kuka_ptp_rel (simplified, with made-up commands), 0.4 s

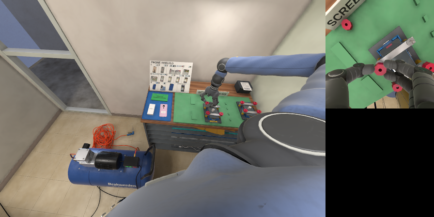R joints 63 84 -89 102 -65 -8 -89, 532 -690 89, 0 0 -100, -96 -27 0, 20, tips 0 -23 159, 15 18 160, -15 21 161. Torso joints 929. Base. Head -28 52. Camera 120 -46 877, 54 -28 -79, -47 -88 0

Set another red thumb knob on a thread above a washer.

PTP_REL {A1 -0.49, A2 -0.29, A3 -0.18, A4 -0.48, A5 0.69, A6 -0.11, A7 -0.25}
GRIP(4.6)
